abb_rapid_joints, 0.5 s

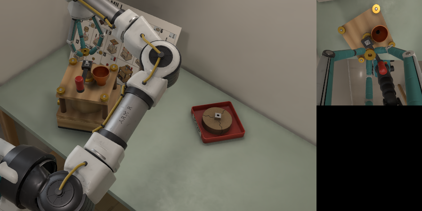R joints 116 7 -80 88 109 -102 -149, 549 116 315, 0 0 -100, -60 -80 1, 23, tips 0 -16 199, 16 10 199, -16 9 199. Torso joints 266. Camera -316 -581 1272, 61 29 -74, 50 -86 7
MoveAbsJ [115.5,7.0,-80.5,88.1,108.9,-102.2,-148.5], vmax, fine, tool0;
g_MoveTo 22.5;
Set_thumb [0.0,-15.7,198.8];
Set_index [15.8,10.1,198.9];
Set_middle [-16.2,8.9,198.9];
Set_torso [265.8];

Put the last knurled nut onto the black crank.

MoveAbsJ [114.4,7.3,-81.7,90.0,107.9,-99.9,-151.8], vmax, fine, tool0;
g_MoveTo 7.6;
Set_thumb [0.0,-7.5,196.4];
Set_index [5.8,3.1,194.9];
Set_middle [-5.7,3.4,194.7];
